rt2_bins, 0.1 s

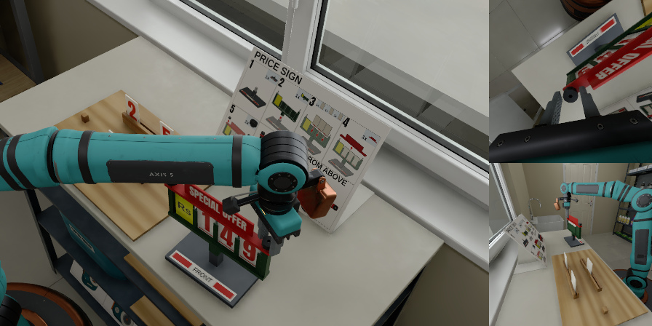R 482 -524 1078, 0 0 -100, 35 94 0, 34. Camera -50 -855 1954, 54 42 -73, 66 -75 6

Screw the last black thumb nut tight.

0 128 128 129 128 127 170 176
